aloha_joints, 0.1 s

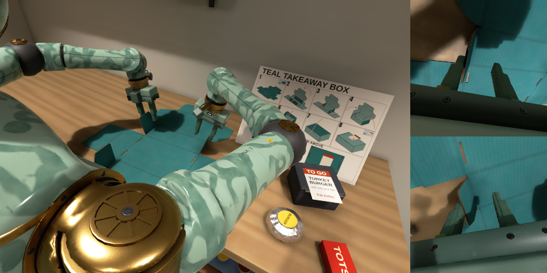R joints 92 27 -84 76 122 -98 79, 576 -114 69, 0 22 -98, 1 98 22, 45. L joints 100 26 -98 74 128 -89 71, 581 120 69, 0 -20 -98, -1 -98 20, 45. Torso joints 303. Base. Camera 2 -337 523, 75 28 -60, 40 -91 6
[1.743, 0.458, -1.708, 1.293, 2.226, -1.554, 1.246, 0.41, 1.600, 0.465, -1.468, 1.318, 2.126, -1.715, 1.374, 0.41, 0.303, 0.000, 0.000, 0.000]

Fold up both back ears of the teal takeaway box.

[1.704, 0.419, -1.670, 1.267, 2.227, -1.501, 1.229, 0.41, 1.563, 0.422, -1.433, 1.290, 2.107, -1.648, 1.347, 0.41, 0.303, 0.000, 0.000, 0.000]
